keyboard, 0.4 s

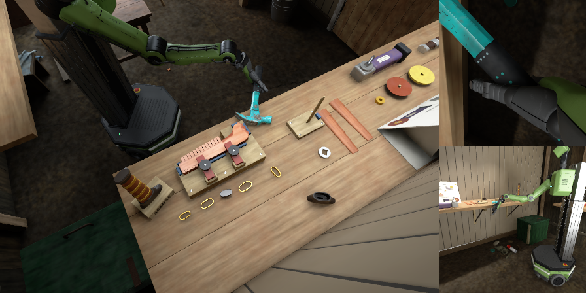R 215 793 722, 99 8 7, -8 99 -7, 66, tips 89 63 90, 26 140 101, 4 148 107, -17 139 104. Base. Camera 1623, -1 90 43, 100 1 0

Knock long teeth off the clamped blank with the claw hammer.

> x66 thumb 0 -20 19 index -6 -86 -2 middle 0 -81 11 ring 4 -59 16
